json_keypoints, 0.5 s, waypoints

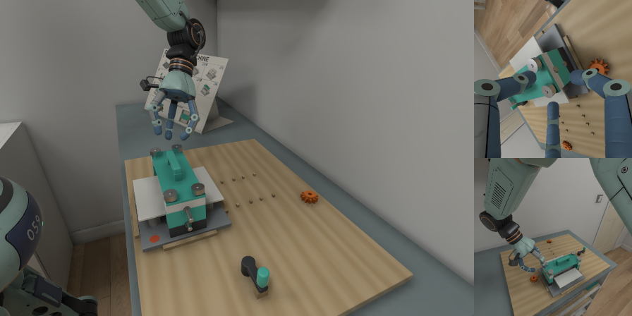R 398 73 988, -34 -46 -82, 82 29 -50, 50, tips 0 -33 146, 29 16 146, -29 17 147. Base. Camera 308 -504 1237, 37 79 -49, 91 -41 3
{"arm": {"points": [438.3, 128.6, 1086.2, 369.2, 63.1, 1005.1, 426.9, 83.4, 970.2], "thumb": [0.0, -33.0, 146.3], "index": [29.1, 16.1, 146.2], "middle": [-28.7, 16.9, 146.8]}, "base": [0.0, 0.0, 0.000]}

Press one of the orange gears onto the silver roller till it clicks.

{"arm": {"points": [454.2, 170.4, 1019.0, 404.8, 68.2, 966.4, 427.1, 108.9, 913.5], "thumb": [0.0, -33.5, 146.1], "index": [29.3, 16.5, 146.1], "middle": [-29.3, 17.3, 146.5]}, "base": [0.1, 0.0, 0.000]}
